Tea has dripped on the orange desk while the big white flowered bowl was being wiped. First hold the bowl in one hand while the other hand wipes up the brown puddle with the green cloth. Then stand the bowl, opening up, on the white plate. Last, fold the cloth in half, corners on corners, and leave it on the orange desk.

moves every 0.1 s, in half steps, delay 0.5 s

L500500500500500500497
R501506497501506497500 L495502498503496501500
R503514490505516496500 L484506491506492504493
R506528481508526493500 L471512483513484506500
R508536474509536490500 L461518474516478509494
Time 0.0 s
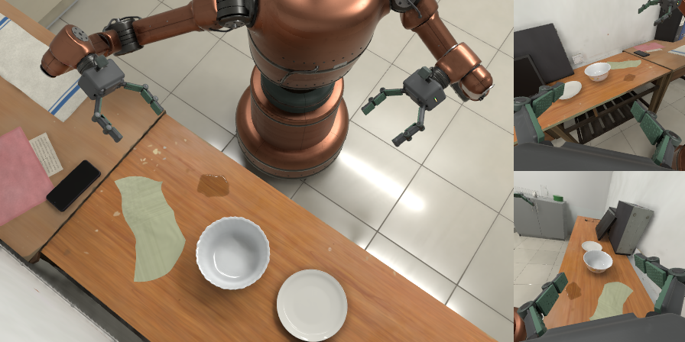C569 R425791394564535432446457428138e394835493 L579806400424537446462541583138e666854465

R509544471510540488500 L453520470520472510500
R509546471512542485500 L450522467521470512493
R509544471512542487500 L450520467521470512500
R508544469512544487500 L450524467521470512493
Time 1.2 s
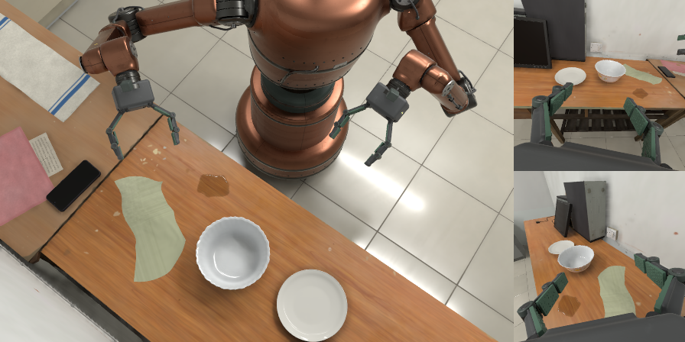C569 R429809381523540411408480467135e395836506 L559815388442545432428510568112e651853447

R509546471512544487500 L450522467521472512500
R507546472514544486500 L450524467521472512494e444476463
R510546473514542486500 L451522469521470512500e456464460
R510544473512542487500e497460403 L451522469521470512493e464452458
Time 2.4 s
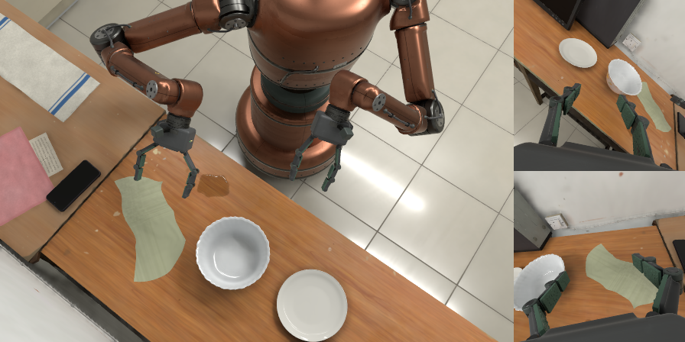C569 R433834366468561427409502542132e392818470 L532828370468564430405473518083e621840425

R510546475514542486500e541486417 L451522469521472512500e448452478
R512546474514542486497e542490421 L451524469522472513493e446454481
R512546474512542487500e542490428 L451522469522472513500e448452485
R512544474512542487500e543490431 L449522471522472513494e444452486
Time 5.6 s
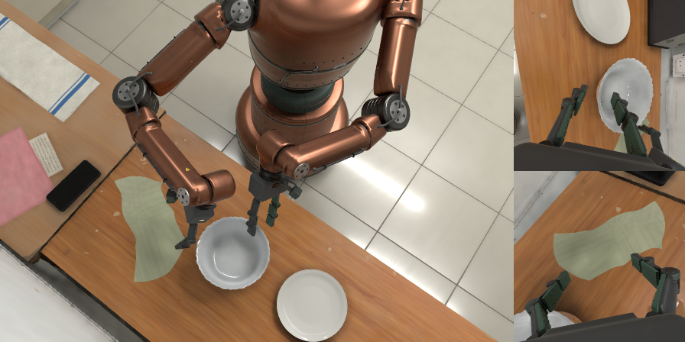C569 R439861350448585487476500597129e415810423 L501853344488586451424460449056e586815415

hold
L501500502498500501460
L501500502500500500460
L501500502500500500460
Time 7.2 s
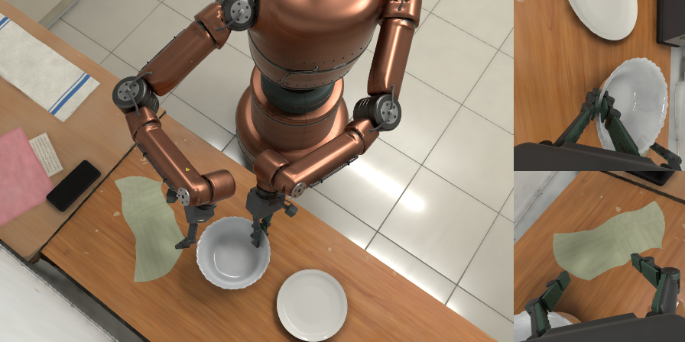C569 R439861350448585487476500597129e415810423 L500863338488586451423460449006e582817416

R461554491e488496513 L576438458
R457562488 L561450463
R468554492500498500500 L537472478
R482540496 L516484490
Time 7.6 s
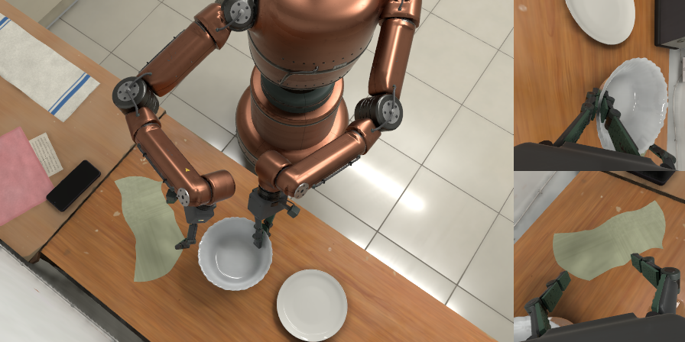C569 R439862350449585487476500597129e415810423 L503857336488586451423461449006e584814415

R494520500
R499508503
L498496501497500503500
L498498501
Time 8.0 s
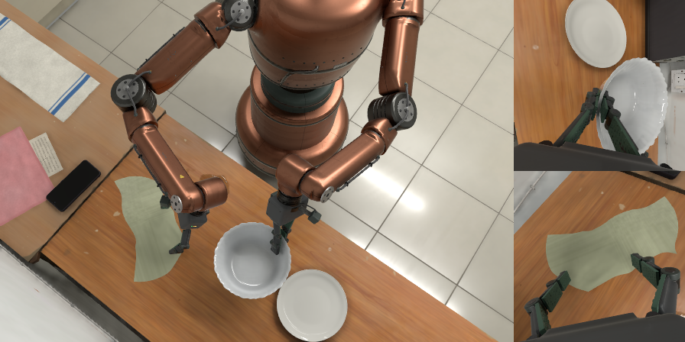C569 R432872348448585488476500597129e414811425 L515849329488587451423460449006e591810413

L498496501498500505500
hold
R505506502500498500500 L504496499
R527506503500490500500 L520496491499494503500
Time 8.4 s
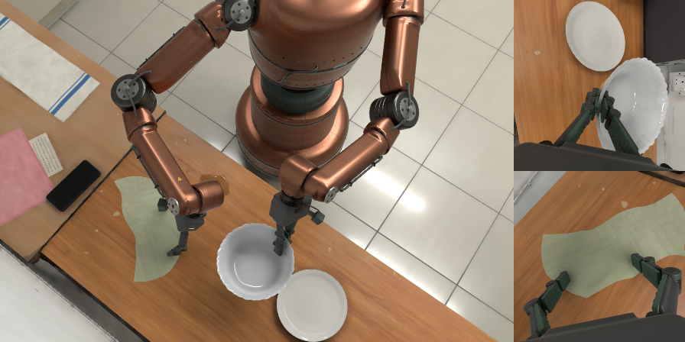C569 R431874347448585487476500597131e413812426 L515848329488586451423460449006e591810413

R553506505499480498500 L539494480499490503500
R583506506501472497500 L567494463499482503500
R601506508501466497500 L589492451501480502500
R610506510501464497500 L601492443500476500500
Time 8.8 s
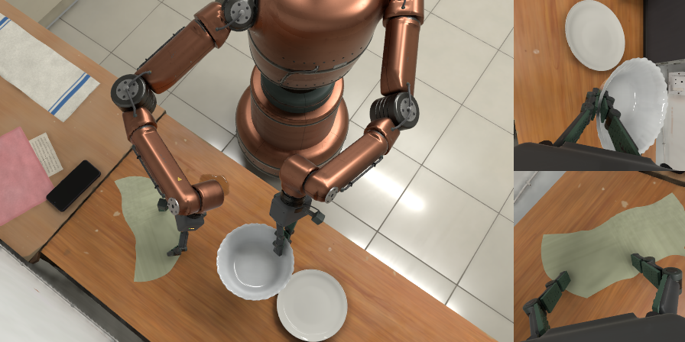C569 R431874347448585487475500597131e413812426 L515848329487586451424460449006e592810413

R612506511499464498500 L602492442500476500500
R613506513499468498500 L601492445500474500500
R613506513499470498500 L598492448500476500500
R614506515501472497500 L584492455498480501500
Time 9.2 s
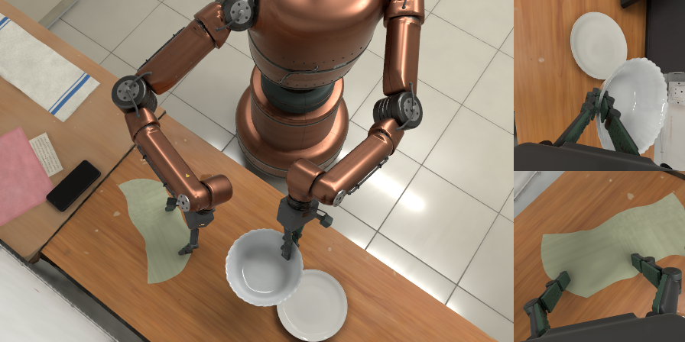C569 R442874348451585480462500593130e415812425 L525848324491586450428460443006e595809413

R612506515501474497500 L562492465498484501500
R611506520501476497500e546498462 L534494482
R611506520499478498500e550496461 L514494491
R610506522500482500500e554482455
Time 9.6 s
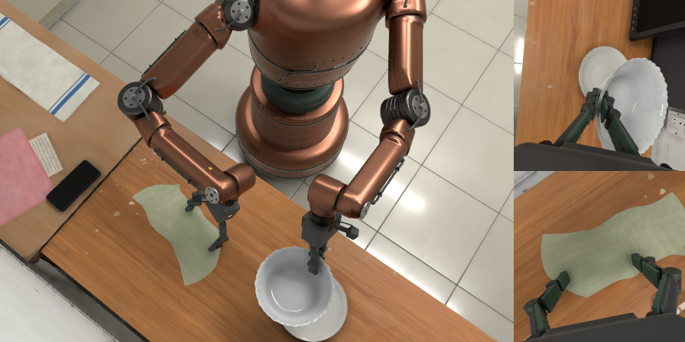C569 R461874350457585471444500583131e419815420 L543848314500588452437462432006e598804412

R611506524499484498500e560486455 L500496500
R611506524501486497500e566474453
R609506525501488497500e571480455
R609506525501492497500e577476455
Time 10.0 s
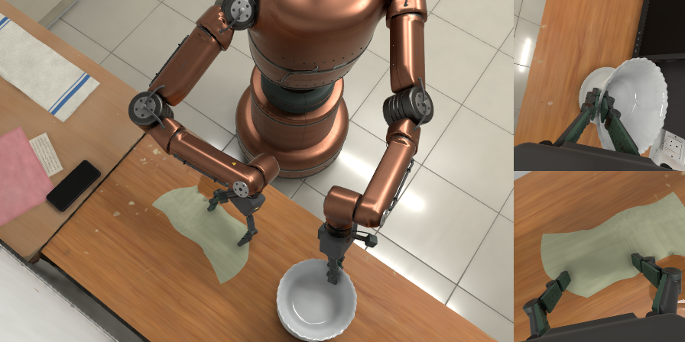C569 R480874352462586465433500574130e427815414 L551847309504588453442463427006e598801412

R607506525499494498500e584476457
R595504523499496498500e578470462
R580502520499496498500e565478473
R546482515e536468483
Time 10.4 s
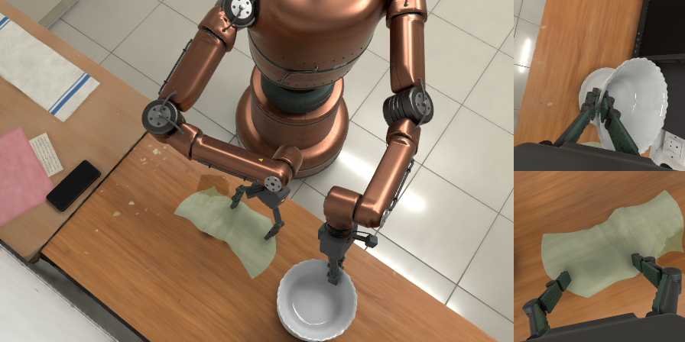C569 R498874356465586462426499568130e439812406 L551847309504588452442463427006e598801412

R517462511501496497494e508452493
R488454508503486497500e472446506
R472462512506474498491
R459480517508462499500
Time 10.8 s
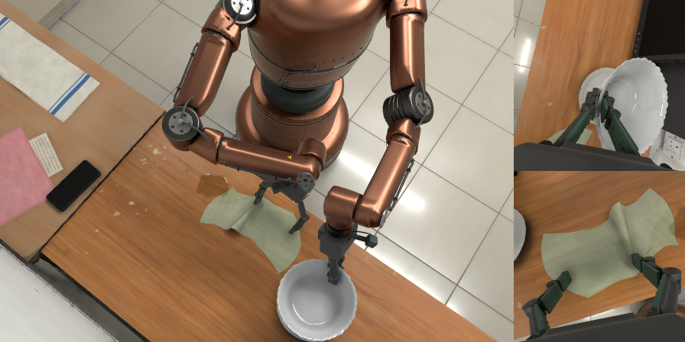C569 R515874360466586461424499566130e452807399 L551847309504588452442463427006e598802412

R455490518510458499494 L498496501496500501500
R454496519510458499500 L500496500
R452496519510458499494
R452496519508458499500
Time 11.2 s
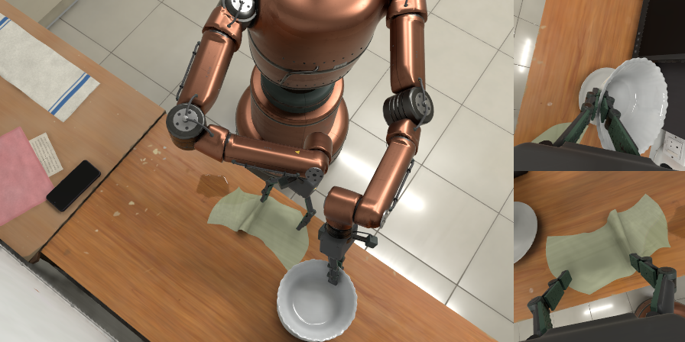C569 R516868361469586460420499560121e450799399 L551847309504588452442463427006e598801412

R451496518508458499494
R452498519510458499500
R452498519511458500494
R452498519511458500500
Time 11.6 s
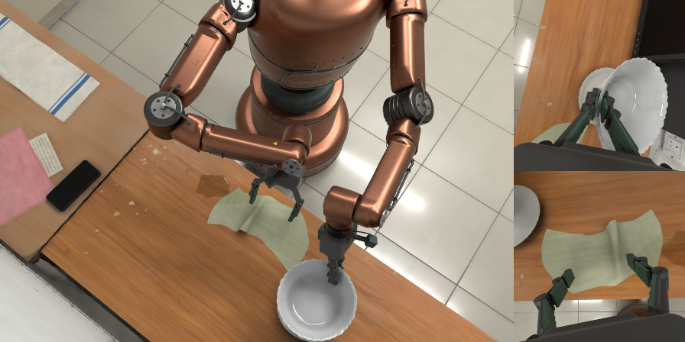C569 R508867364481589459407497537112e436795406 L551847309504588452442463428006e599802412

R452496519510458499494
R452496519510458499500
R452496521510458499494
R452498521510458499500
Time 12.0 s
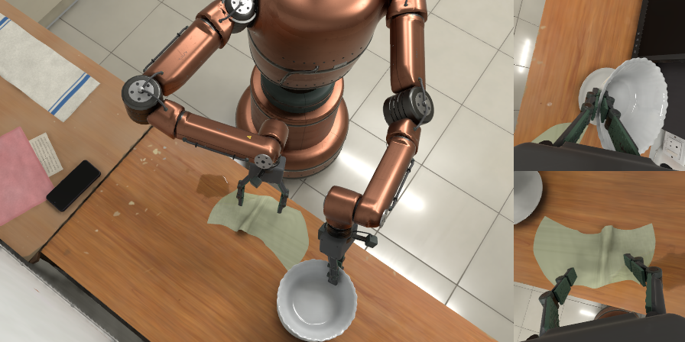C569 R499866367492591460401496512102e422792416 L551847309504588452442463428006e599802412

R452498519510458499494
R452498519508458499500
R454496519508460499496
R459496517508464499500
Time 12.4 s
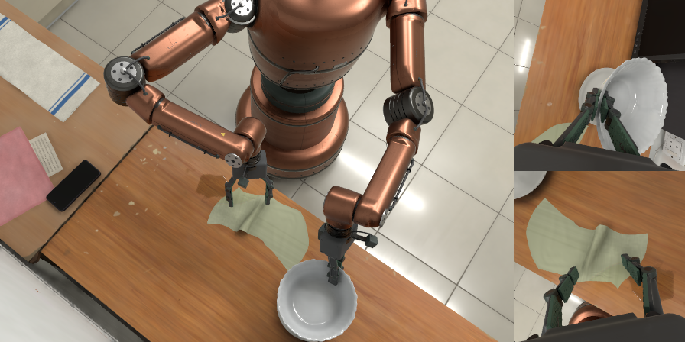C569 R490866371502594465401497486093e411788427 L551847309504588452442463428006e599802412

R469496513506472500500
R481498507
hold
R498498501500498500500
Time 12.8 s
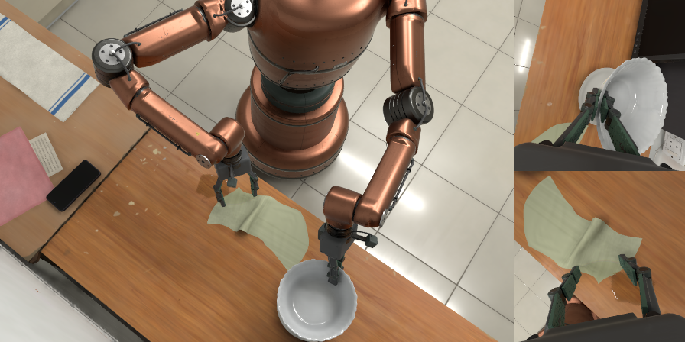C569 R482866374510595472408499461085e404784438 L551847309504588452442463428006e599802412

R501498502
hold
hold
hold
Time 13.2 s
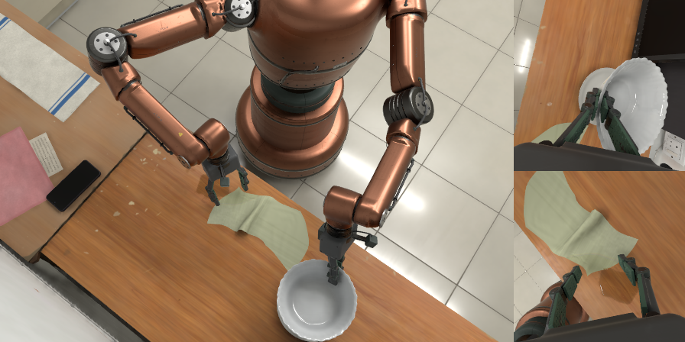C569 R478865375514596476413500450084e401782443 L551847309504588452442463428006e599802412

hold
L500494500
hold
hold
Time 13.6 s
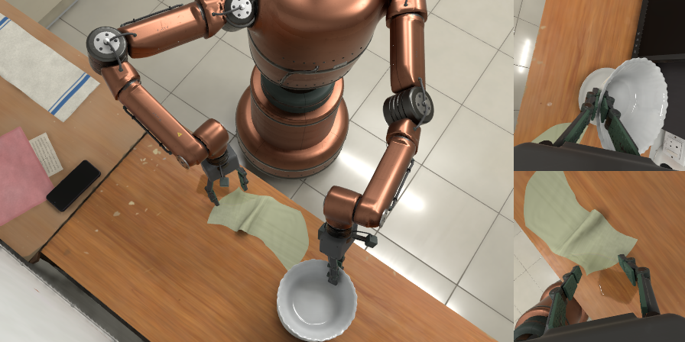C569 R478865375514596476414500450084e401782443 L551847309504588452442463428006e599802412

hold
R500502494500492500500 L501494502
R498508484500484500500
R496514472500472500500
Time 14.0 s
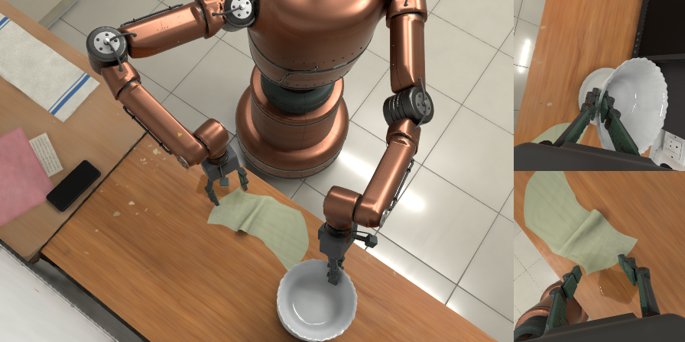C569 R478865375514596476414500450084e401782443 L551847309504588452442463428006e598801412

R496516465500466500500e506512481
R495516463500464500500
R497516469498468501500
R499518479498480501500
